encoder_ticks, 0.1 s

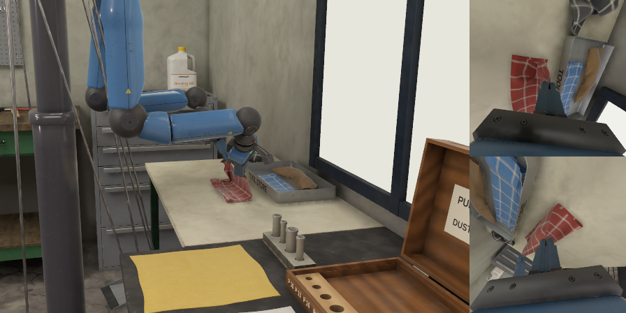R joints -1 -7 101 37 -87 -136, 409 -77 893, 9 60 -79, -66 -56 -50, 2. L joints -19 -16 113 -7 -70 -75, 423 125 896, 46 -4 -88, 88 -7 47, 2. Torso joints 786. Base. Camera -31 -1522 1289, 27 93 -23, 96 -28 1
2040,1963,3202,2469,1054,506,2,1834,1861,3338,1970,1252,1193,2,786,0,0,2048

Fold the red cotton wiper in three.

2040,1963,3204,2464,1052,508,0,1840,1859,3339,1968,1253,1189,6,786,0,0,2048
